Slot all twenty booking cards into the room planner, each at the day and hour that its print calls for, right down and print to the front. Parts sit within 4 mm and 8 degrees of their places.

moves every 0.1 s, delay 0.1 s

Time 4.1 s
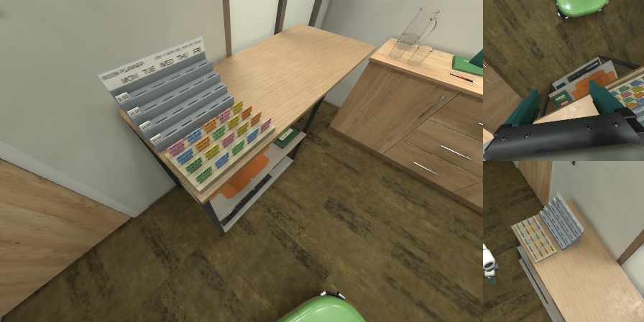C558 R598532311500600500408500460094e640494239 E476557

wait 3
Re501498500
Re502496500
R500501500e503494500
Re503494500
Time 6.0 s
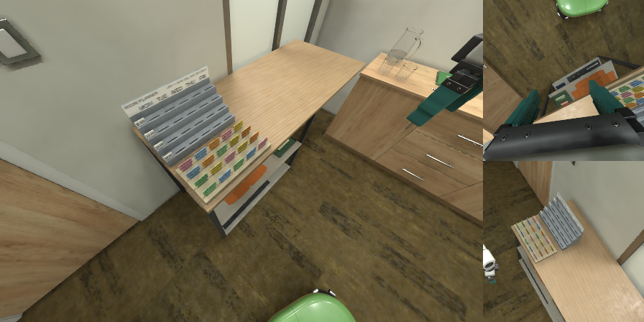C558 R598560311500600500408500460094e644510239 E476557

Re502492500
Re502493500
R500499500e501495500
Re501495500
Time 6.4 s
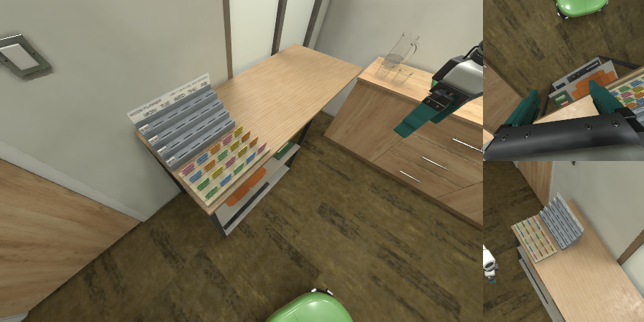C558 R598569311500600500408500460094e645515239 E476557

Re501496500
hold
R500499499
hold
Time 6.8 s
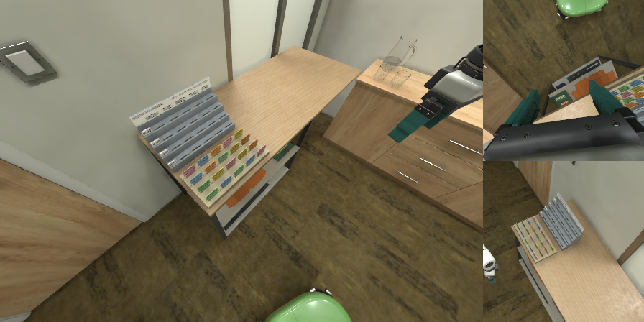C558 R598571311500600500408500460094e646516239 E476557

hold
hold
hold
B503499500
R500500500 B509498500
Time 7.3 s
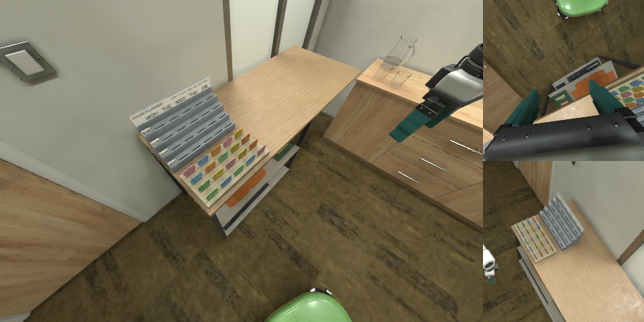C558 R598571311500600500408500460094e646516240 E476557

B515496500
B521495500
B526494500
B531492500
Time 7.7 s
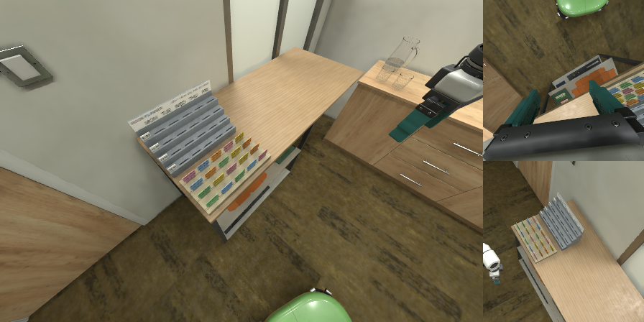C558 R598571311500600500408500460094e646516239 E476557

B535491500
B538490500
B540490500
B541490500
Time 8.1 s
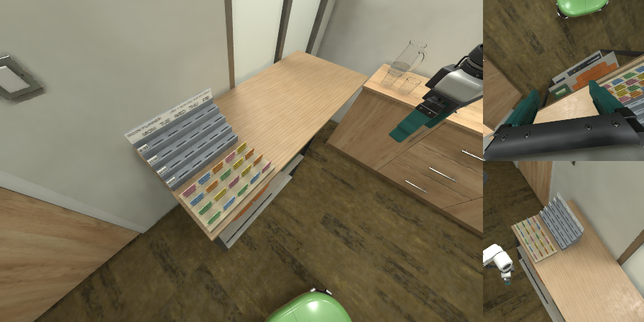C558 R598571311500600500408500460094e646516237 E476557

B541490500
B540490500
B537491500
B533492500
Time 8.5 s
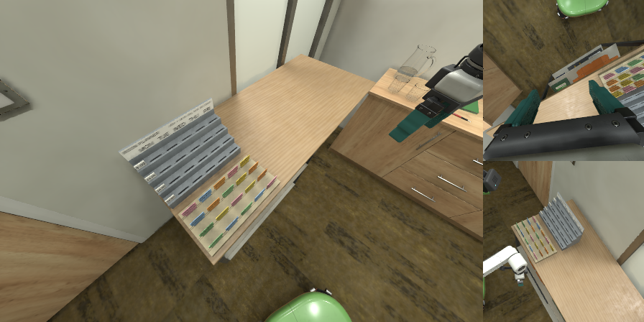C558 R598571311500600500408500460094e646516239 E476557

B529493500
B524494500
B518496500
B511497500
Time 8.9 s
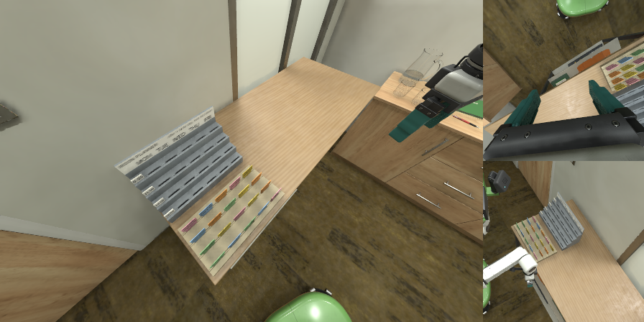C558 R598571311500600500408500460094e646516238 E476557

hold
hold
hold
hold
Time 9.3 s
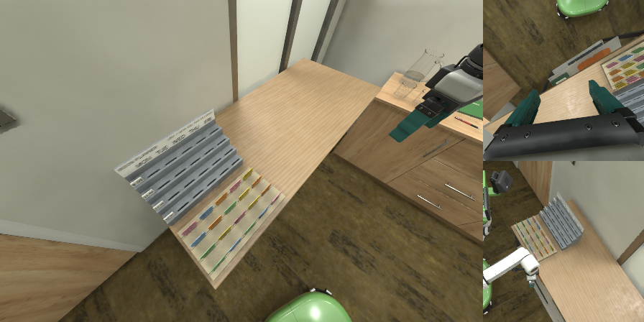C558 R598571311500600500408500460094e646516239 E476557

hold
hold
E509502
E531508
E558515
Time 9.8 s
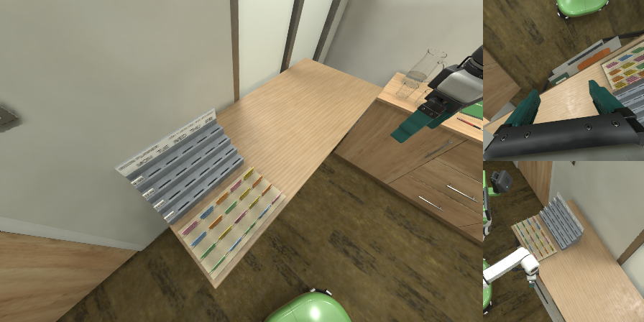C558 R601571307500600500407500463094e646516233 E478557

E574519
E568517
E544511
hold
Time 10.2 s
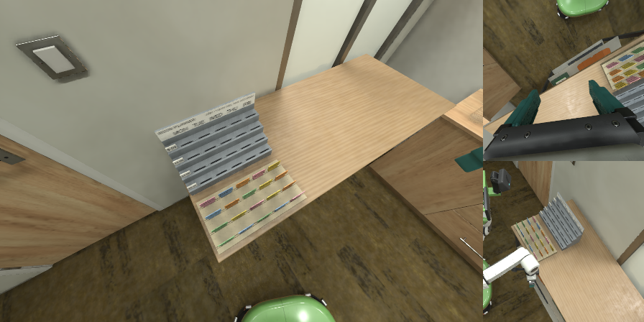C562 R618569276500600500400500491094e641514193 E494562

hold
hold
hold
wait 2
R490507505500492500460
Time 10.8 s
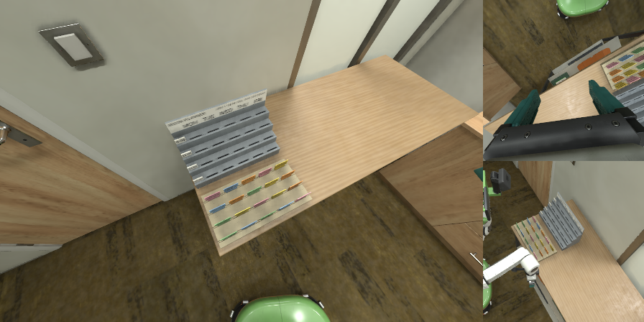C563 R620569273500600500400500493094e640514190 E496562

R480515511500485500460
R473520514500481500460
R471521515500481500500
R470520516500481500500
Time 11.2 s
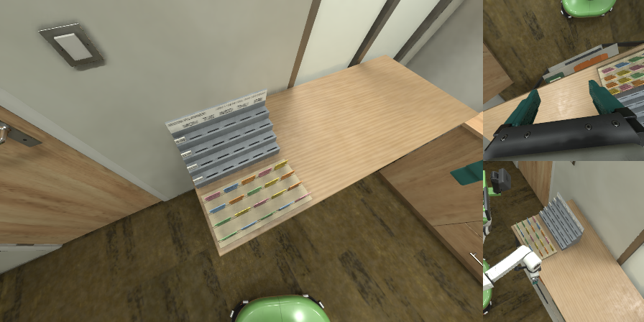C563 R613574277500600500403500476094e642518196 E496562

R470519516500481500460
R469519515500481500460e500509531
R469519516500482500460
R470519516501482500460
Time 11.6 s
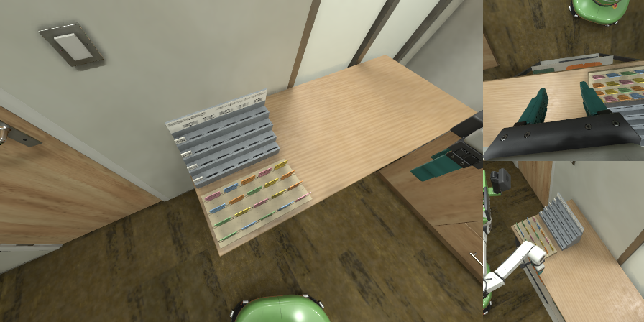C563 R598584285500600499415500447054e642524213 E496562

R469519516501481501463
R469518516500481500500
R469518517500482500500
R470519517500482500500
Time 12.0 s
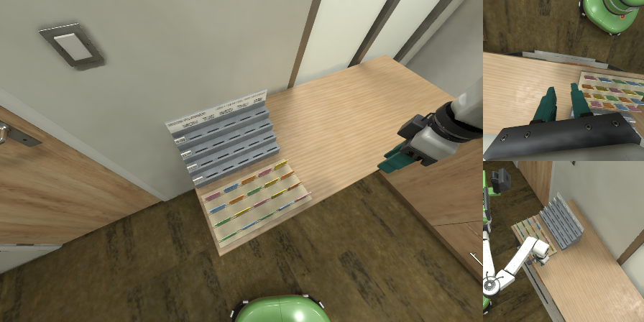C563 R585592292500600500433500426021e640530228 E496562

R470519516500481500500
R469519515500481500500
R470519516501481500500e486510532
R470519516501482500500e485510531
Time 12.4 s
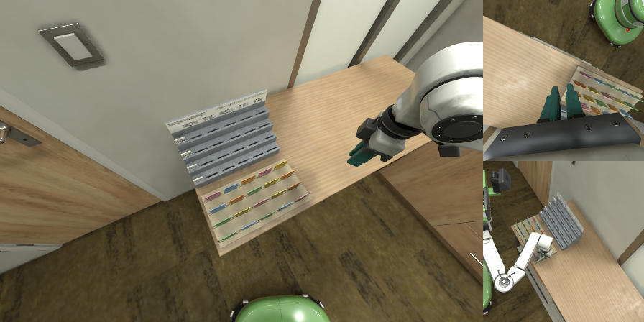C563 R574599298500600499453499412015e636535239 E496562

R470520515500482501500e483510531
R470521515500481501500
R471521516501481500500
R471522515501481500500
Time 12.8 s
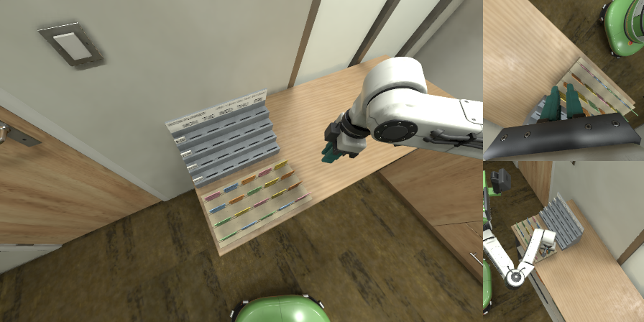C563 R561608305500600500479499402015e629539253 E496562

R472522515500482500500
R473524514500482500500
R474526514501481500500
R477528512501481500500
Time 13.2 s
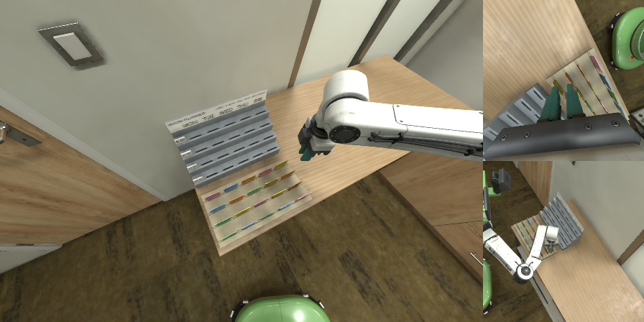C563 R549618312500600499506499400015e620544264 E496562

R479529511500481500500
R483531509500482500500
R487531506500483501500e484511510
R493523503501489501500
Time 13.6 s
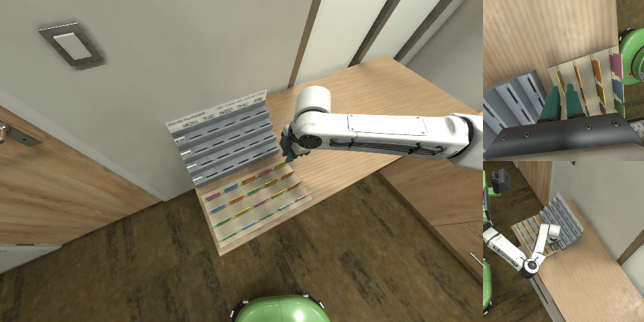C563 R540632317500600499537499407015e609552273 E496562

R498513501
R500506500
hold
hold
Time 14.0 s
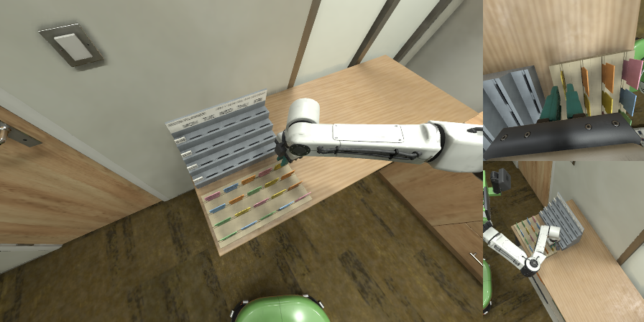C563 R539638317500600500543500410015e608554273 E496562

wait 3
R500499500
hold
hold
R500499500
hold
R500501500
R500509499
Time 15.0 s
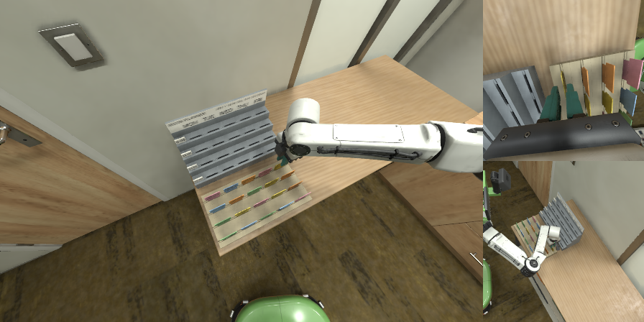C563 R539638318500600500543500410015e608554273 E496562

R501516499
R501516499500500499500
R500512499
R500506500
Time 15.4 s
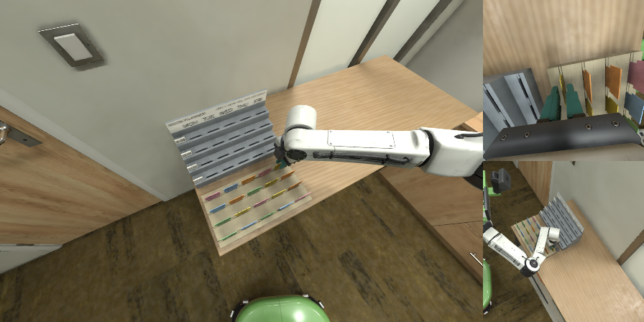C563 R539644317500600500543500410015e607557273 E496562

hold
hold
R500499500500500500484
hold
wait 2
